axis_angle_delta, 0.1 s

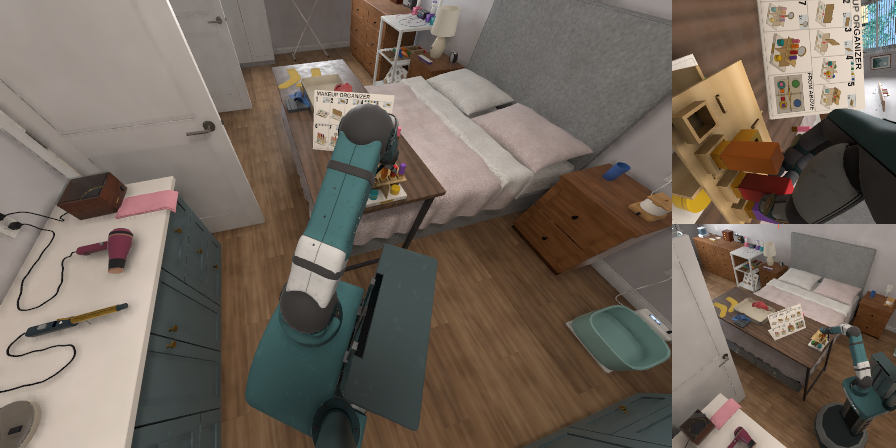R -10 -683 998, -49 -31 -82, 55 -84 -1, 15, tips 15 30 124, 21 60 126, 5 60 125. Base. Head -70 55. Camera -35 105 1648, 20 -54 -82, -94 -34 0

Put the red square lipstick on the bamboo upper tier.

position: 0.0 0.0 0.0; rotation: 0.62 0.75 -0.24 0.1; gripper: 1.7; thumb: 0.0 -0.2 0.0; index: 0.0 0.2 0.0; middle: 0.0 0.2 0.0
base: 0.0 0.0 0.0
head: 0.1 0.0
